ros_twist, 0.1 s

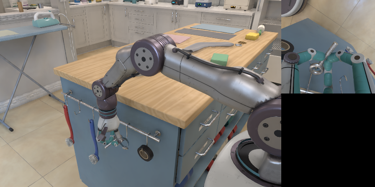R 529 14 775, 0 0 -100, 100 3 0, 3, tips 0 -13 110, 5 3 110, -5 3 110. Camera 61 420 1303, 55 -69 -47, -78 -62 -1

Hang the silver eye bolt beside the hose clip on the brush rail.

twist: {linear: {x: 0.000, y: 0.000, z: 0.000}, angular: {x: 0.00, y: 0.00, z: 0.00}}
gripper: {position: 0.000}
thumb: {thumb_x: 0.000, thumb_y: 0.000, thumb_z: 0.000}
index: {index_x: 0.000, index_y: 0.000, index_z: 0.000}
middle: {middle_x: 0.000, middle_y: 0.000, middle_z: 0.000}
